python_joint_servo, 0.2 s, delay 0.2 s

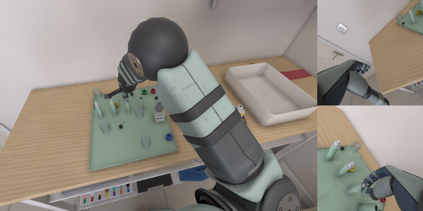R joints 135 -11 -3 95 2 -5 19, 610 -179 102, 0 0 -100, 98 -18 0, 8, tips 13 27 104, 20 49 105, 6 48 105, -8 34 56. L joints 158 -8 -42 124 -39 -5 -15, 457 327 203, 0 0 -100, -100 0 0, 81, tips 13 10 103, 18 -89 104, 3 -89 105, -11 -90 102. Torso joints 666. Base. Head -33 48. Camera 121 -42 597, 55 -36 -75, -54 -84 0
right.servo_j([2.355, -0.192, -0.051, 1.653, 0.031, -0.081, 0.323])
right.gripper.move(0.008)
right.move_thumb(0.013, 0.027, 0.104)
right.move_index(0.020, 0.049, 0.105)
right.move_middle(0.006, 0.048, 0.105)
right.move_ring(-0.008, 0.034, 0.056)
left.servo_j([2.759, -0.141, -0.733, 2.162, -0.681, -0.096, -0.257])
left.gripper.move(0.081)
left.move_thumb(0.013, 0.010, 0.103)
left.move_index(0.018, -0.089, 0.104)
left.move_middle(0.003, -0.089, 0.105)
left.move_ring(-0.011, -0.090, 0.102)
torso.move(0.666)
base.move(0.000, 0.000, 0.000)
head.move(-0.574, 0.845)

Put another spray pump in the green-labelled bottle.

right.servo_j([2.491, -0.182, -0.048, 1.647, 0.013, -0.219, 0.301])
right.gripper.move(0.000)
right.move_thumb(0.014, 0.040, 0.100)
right.move_index(0.019, 0.044, 0.103)
right.move_middle(0.005, 0.042, 0.102)
right.move_ring(-0.008, 0.034, 0.053)
